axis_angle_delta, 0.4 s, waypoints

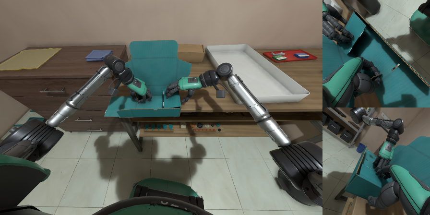R 515 2 877, 1 33 -94, -3 94 33, 68, tips 15 17 124, 22 99 125, 4 101 125, -12 101 122, -28 76 109. L 508 216 851, 17 37 -91, -16 92 35, 22, tips 17 -47 121, 22 -63 123, 5 -103 122, -13 -108 121, -25 -86 109. Base. Head 9 43. Camera 142 13 1266, 62 12 -78, 16 -99 -3

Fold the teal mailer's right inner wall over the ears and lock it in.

right position: 1.2 0.2 -0.7; rotation: -0.18 -0.58 0.79 7.1; gripper: 6.0; thumb: 0.0 0.4 -0.1; index: -0.1 -0.8 0.1; middle: 0.0 -0.5 0.0; ring: 0.0 0.0 0.0; little: 0.0 1.6 -0.1
left position: -0.1 0.5 -1.4; rotation: 0.84 0.54 0.07 3.4; gripper: 0.7; thumb: 0.1 -0.9 -0.5; index: 0.0 0.5 -0.1; middle: 0.1 -0.7 0.2; ring: 0.0 0.1 0.0; little: 0.0 0.0 0.0
base: 0.0 0.0 0.0
